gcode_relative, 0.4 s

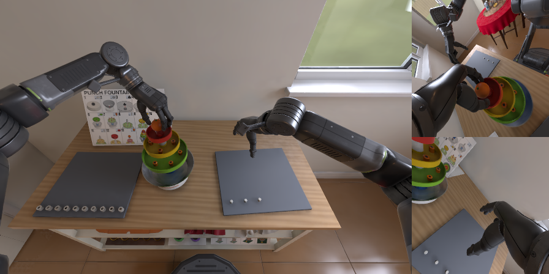R 475 -139 1011, 0 0 -100, 94 34 0, 96, tips 15 -11 123, 23 105 124, 6 105 126, -10 40 66, -21 39 60. L 501 168 1078, 0 1 -100, 35 94 1, 48, tips 15 -15 124, 24 -78 126, 6 -78 126, -10 -41 65, -21 -40 59. Base. Head 0 46. Camera 76 0 1459, 69 0 -72, 0 -100 0

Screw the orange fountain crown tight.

T2 G91 G1 X-0.9 Y-0.4 Z0.4 A-0.2 B-0.2 C41.6 S47.9
T2 M100 (little) -0.4 1.0 0.7
